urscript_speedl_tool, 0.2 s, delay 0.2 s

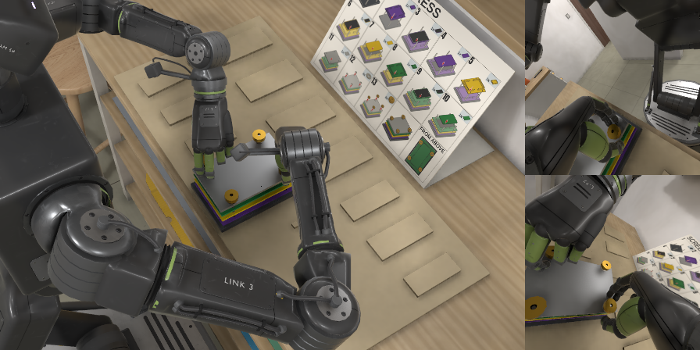R 39 1096 798, -1 100 0, -3 0 100, 34, tips 15 22 124, 24 71 126, 7 72 125, -10 40 66, -21 39 59. L -115 1100 821, 0 100 1, -4 -1 100, 34, tips 15 -23 125, 24 -71 126, 6 -71 126, -10 -40 66, -21 -39 60. Base. Camera 1191, 0 81 58, 100 0 0

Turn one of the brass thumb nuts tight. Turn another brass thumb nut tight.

speedl(in_tool([0.059, 0.074, -0.004, 0.00, 0.00, 0.00]), a=5) # right
rq_move(164) # right
set_thumb([0.000, 0.000, 0.000]) # right
set_index([0.000, 0.000, 0.000]) # right
set_middle([0.000, 0.000, 0.000]) # right
set_ring([0.000, 0.000, 0.000]) # right
set_little([0.000, 0.000, 0.000]) # right
speedl(in_tool([-0.052, -0.060, -0.025, 0.00, 0.00, 0.00]), a=5) # left
rq_move(165) # left
set_thumb([0.000, 0.000, 0.000]) # left
set_index([0.000, 0.000, 0.000]) # left
set_middle([0.000, 0.000, 0.000]) # left
set_ring([0.000, 0.000, 0.000]) # left
set_little([0.000, 0.000, 0.000]) # left
set_base([0.000, 0.000, 0.00])
